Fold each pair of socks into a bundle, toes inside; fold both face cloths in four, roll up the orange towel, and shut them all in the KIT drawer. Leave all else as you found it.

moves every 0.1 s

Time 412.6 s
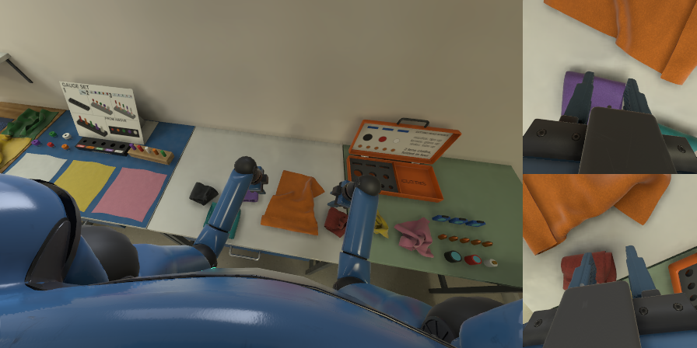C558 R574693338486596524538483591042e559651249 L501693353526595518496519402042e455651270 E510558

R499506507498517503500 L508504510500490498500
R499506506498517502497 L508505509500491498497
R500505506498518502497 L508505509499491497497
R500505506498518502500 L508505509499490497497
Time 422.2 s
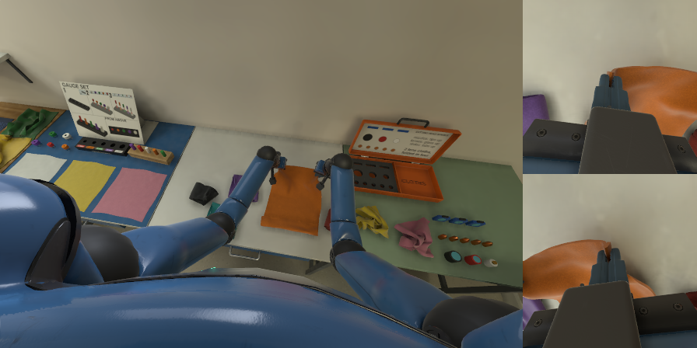C558 R566697373491592539593521470005e559645271 L521697384529587539594482471004e467642291 E510558

R498485504506489498500 L493485499499498500500
R498486504505490498500 L493485500500498500500
R498488503504491498500 L493487501500498500500
R499489503503493498500 L495490501
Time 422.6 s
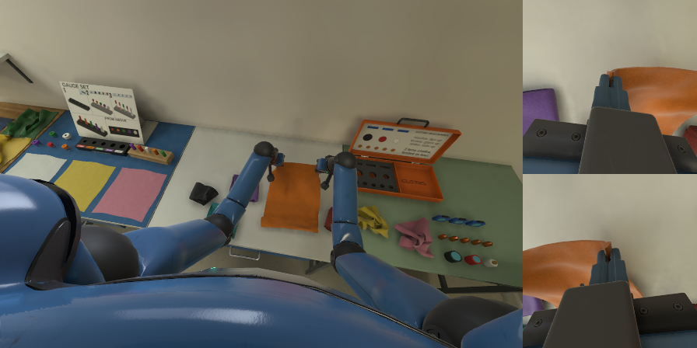C558 R565691375488589544597520487005e560645270 L518691384528588539595481473004e466643290 E510558

R500493502502495499500 L497493500
R500496501502497499500 L498496500500499500500
L499498500
R500499500500499500500
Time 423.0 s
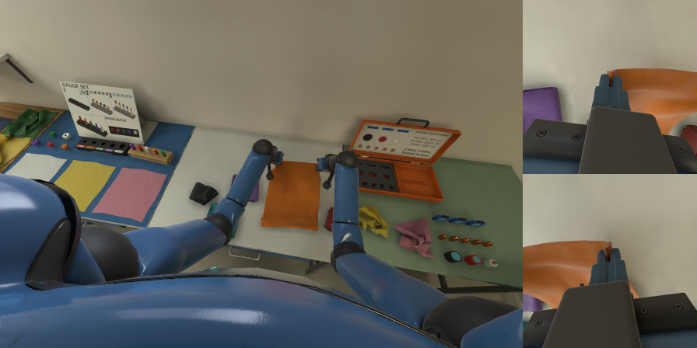C558 R565689375487588546598519492005e560645270 L517688384528588539595481474004e466643290 E510558

hold
hold
hold
hold
R500502501 L500502501
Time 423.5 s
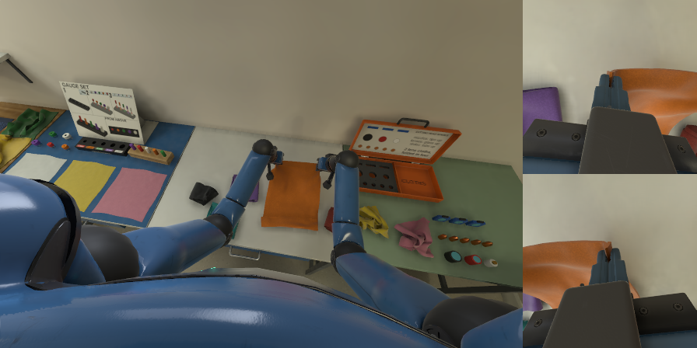C558 R565689376487588545598519492005e560645270 L517689385528588539595481474004e466643290 E510558

R500505503501500500500 L500505503
R501509506502500499500 L501509506502499499500
R501512509503500499500 L502512509503499499500
R502515510504499499500 L502515511503500499500
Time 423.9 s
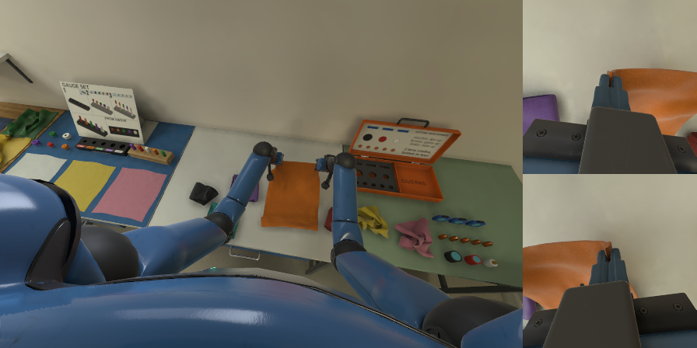C558 R565693379487587548598519492005e560645271 L517693388528586542595481474004e466642291 E510558

R502517511504499499500 L502516512503500499500
R502517511504500500500 L502517511504500499500
R502517511504500500500 L502517511504500499500
R502517511504500499500 L501517511504499499500
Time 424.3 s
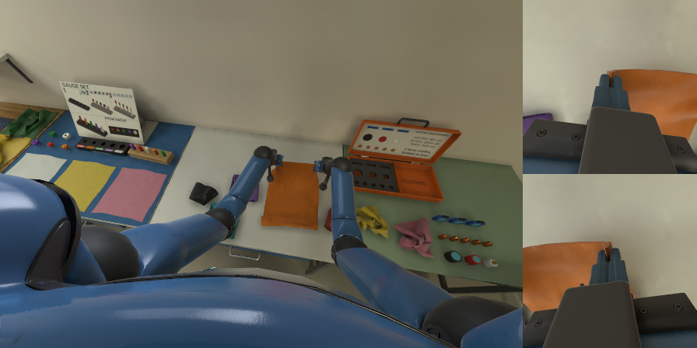C558 R566702384488584553598518494005e561643274 L518701393530584546594482472004e467641294 E510558

R502517511504500499500 L501517511504499499500
R502518510504500499500 L501518510504500500500
R502517510505500499500 L502517510505500500500
R502517510505500499500 L502518510505500499500
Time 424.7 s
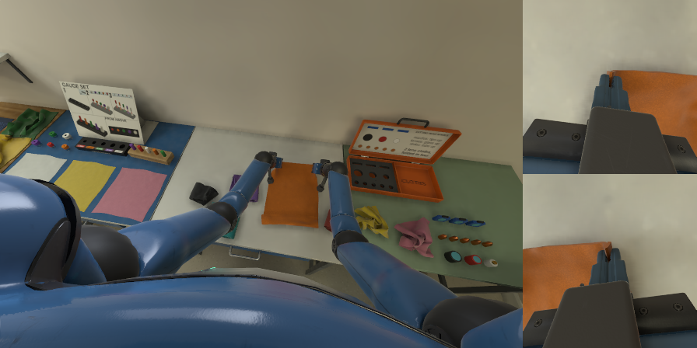C558 R567709388489581558598518494005e561641278 L519708397530581551594483472004e469638298 E510558

R502517510505499499500 L502517510505500499500
R502516509505499499500 L501516509504499499500
R502515507504500499500 L501515508504500499500
R501511505 L501511505
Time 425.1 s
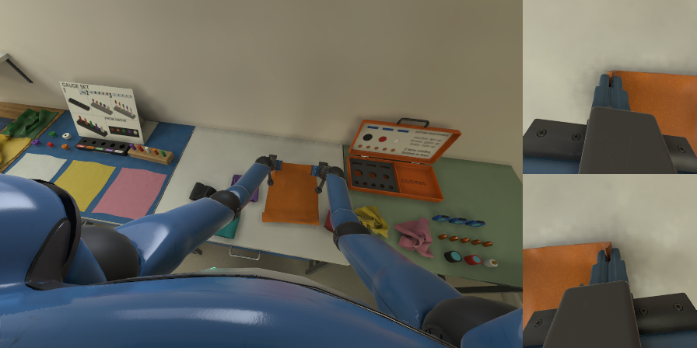C558 R568716392490577563598517496005e562638283 L520716401531576556594483470004e472633304 E510558

R500506503501500500500 L500506502
L500502501
hold
hold
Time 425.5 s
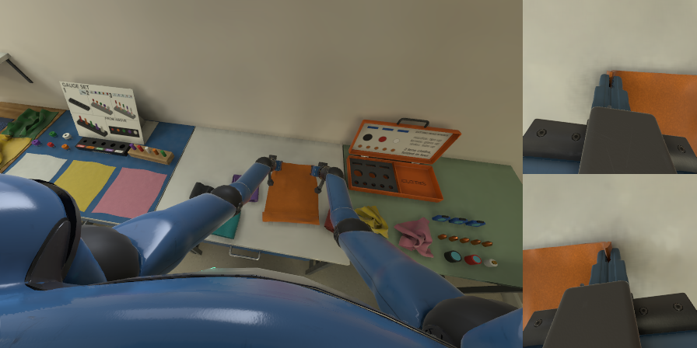C558 R568717393490576564598517496005e562637285 L520718402532576557594483470004e473630308 E510558

R502501500500500499510 L498500500501500500510
R503501499500500499515 L496500501501500500516
R505501499 L495500501
R506500499500500500518 L495499501500499500520
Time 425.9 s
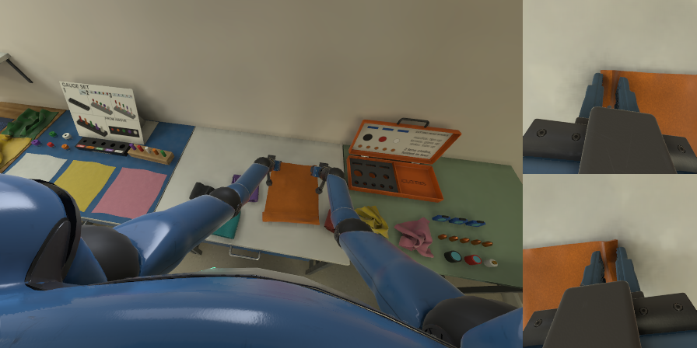C558 R569718393490576564599516496020e563637285 L518718402532576557594484470020e472631307 E510558

R505498499 L495499501
R504499499 L496499501500500500500
L498499500
hold
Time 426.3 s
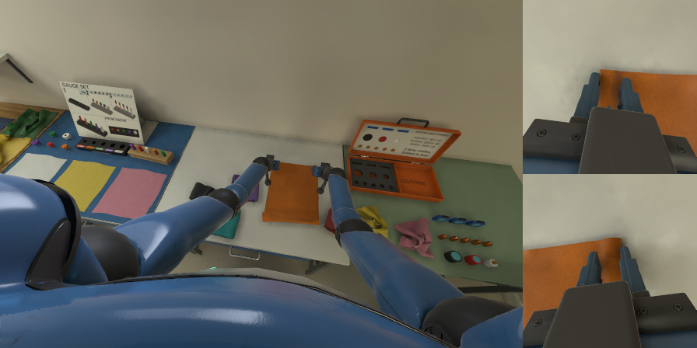C558 R571718393490576564599516496028e564637285 L517717403531576557594484470028e471632306 E510558

hold
R500497499 L499498500
R501495498499500500503 L499495499499500500503
R502491497 L497491497
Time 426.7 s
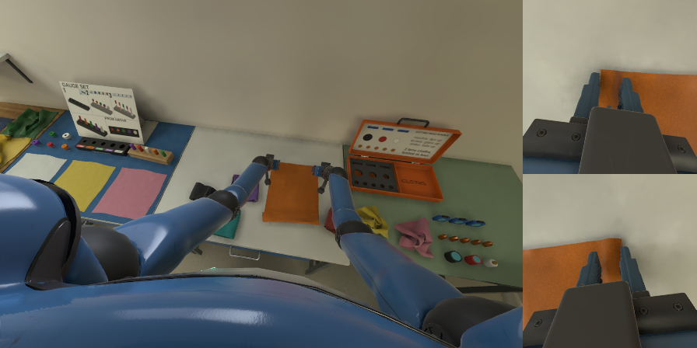C558 R571716392490577564599516496028e563638284 L516716402531576557594483470030e470633305 E510558

R502487495499500501506 L496487496499500500506
R501484492498500501500 L497484494498500500500
R499482489497500500503 L498481490497500501500
R497479483496500500500 L497479482496500501500
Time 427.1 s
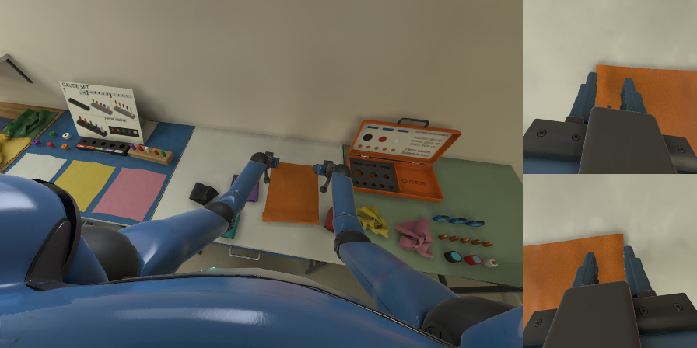C558 R571709388490579561598517495036e563641278 L515708399530579554594483471034e467638298 E510558

R494476476495500501500 L497477475495500501505
R492477471494500502500 L497477470494500501500
R491481468494499501503 L497480467494501501500
R492488469494497498500 L497488468495503503500
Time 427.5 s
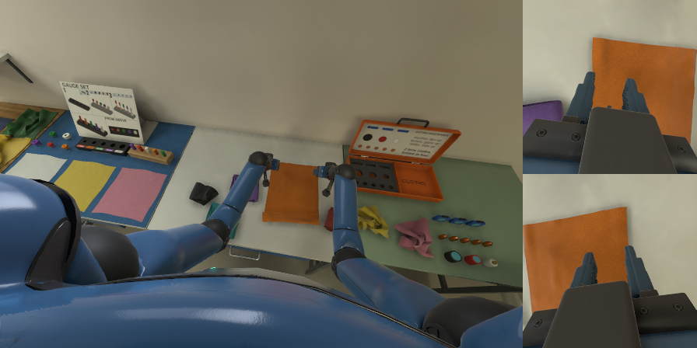C558 R568700377488583555598518494039e560646267 L514700387530583548594482472039e463645287 E510558

R493495471494494496500 L497495471496506506500
R493499473495490493500 L497499473497510509500
R493500474495487491500 L498500474499513510500
R493500475495486490500 L498501474499514511500
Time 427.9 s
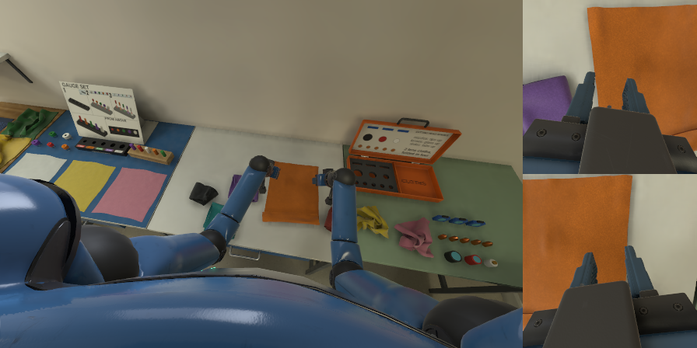C558 R565699364490588546600507506039e558649258 L512698374525588541591492460039e461648279 E510558

R493500475495486490497 L497500473499514512497
R494500475495486490500 L497500474499514511500
R494500475495486490500 L497501475499514511500
R494500477496486490500 L498500476499514511500
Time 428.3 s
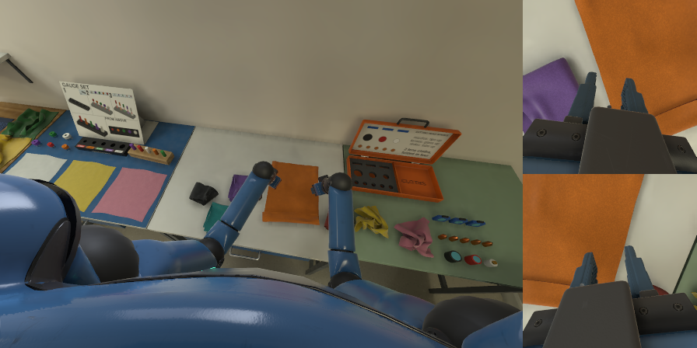C558 R562699352496593537595492530036e556651252 L511698362517592534579509439036e460649274 E510558

R495501477496486489495 L497500477499514511500
R495500477495486489500 L497500477499514512500
R495500478495486490500 L497500477499514511500
R496501479496485492500 L497501478499515509500
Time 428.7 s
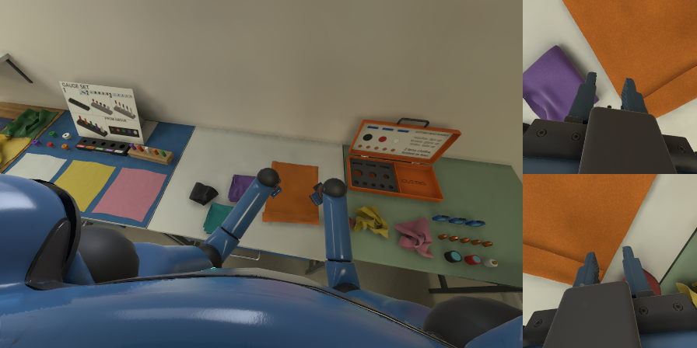C558 R560699342504595531583480551034e555652245 L510699351508595530561519423036e459650269 E510558

R495501479496484493500 L497501479499515508500
R495502479496484495500 L497502479498516507500
R495503480496484496500 L498503479498517505500
R495505481496483496500 L498505480498517504500
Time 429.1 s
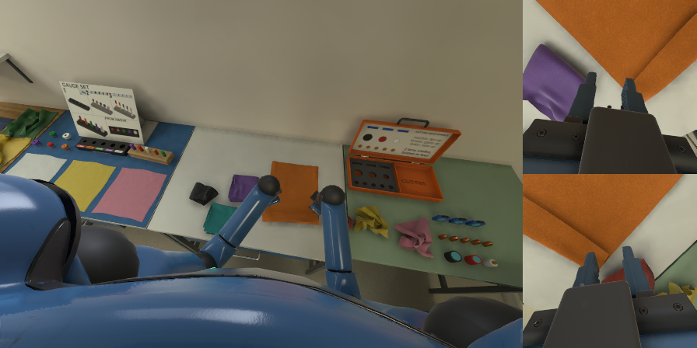C558 R558700334504596527568477569034e554652239 L508699343506596527540522411036e456651264 E510558

R495506481496483497500 L498506481498517504500
R495507481496483497500 L498507480497517505500
R495507481496483496500 L498507481497517505500
R496508483497484496500 L497508482498516505500
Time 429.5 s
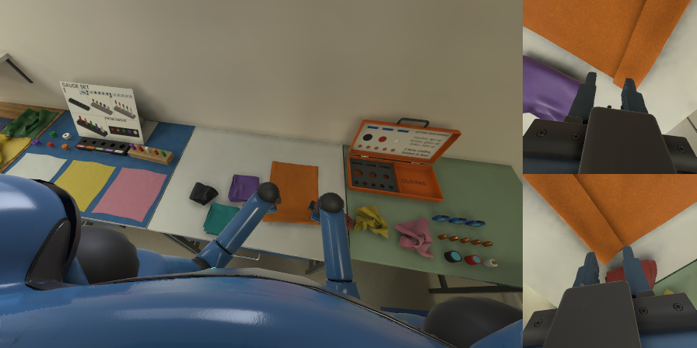C558 R556703326503597522546479586034e554652233 L508702335506597522514521403036e454652260 E510558

R497509484497485497500 L497509483498515504500
R497507486497486497500 L498508486498514503500
R497506488497488498500 L498507488498512503500
R498505491498491498500 L499505491499509503500
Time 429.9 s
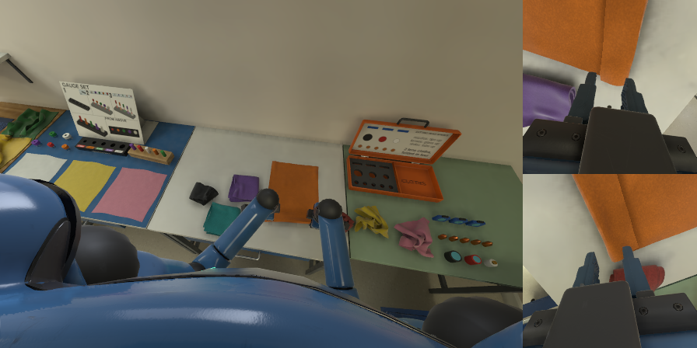C558 R555706319503598519526481595034e554652229 L507706328504598518492518402036e451652258 E510558

R499504493498493498500 L499504493499507502500
R499503495499495499500 L500503495499505501500
R500502497499497500500 L500501497500503501500
R500501499
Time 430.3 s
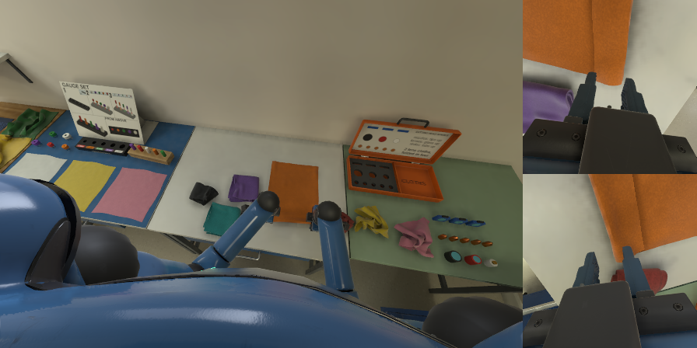C558 R555708317503599517517483597034e554652227 L506707326503598517483517403036e451652257 E510558

hold
hold
R501501501500499500500 L500502499499499500497
R501504503500498500497 L501505497499498500496
R502507505500498500500 L501508496500497500500
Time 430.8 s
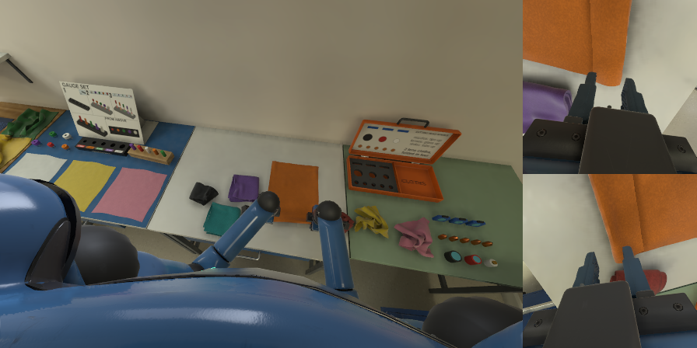C558 R555709318503599517516483597034e554652228 L507708325503599516485516403036e451652257 E510558

R503508505500497500500 L501510496500497500500
R503510505499496500500 L501511496499496500500
R502510505499496500500 L501511496499496500500
R501511504500497500500 L501511498499497500500
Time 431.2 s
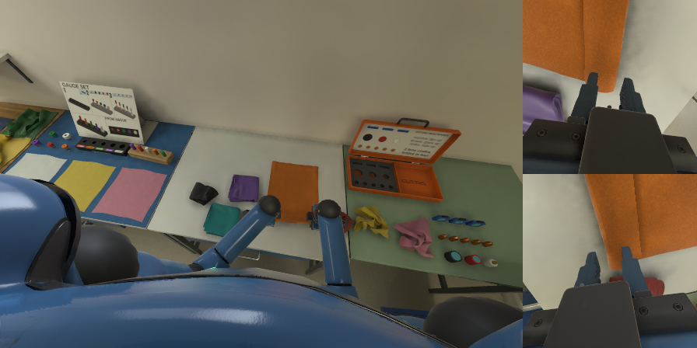C558 R556713320502599516511484598031e554652231 L507713324502599516490516402032e451652257 E510558

R501512503500498500500 L500511500
R501511503 L500511501500499500500
R500510502 L501511501
R500509501 L501509502
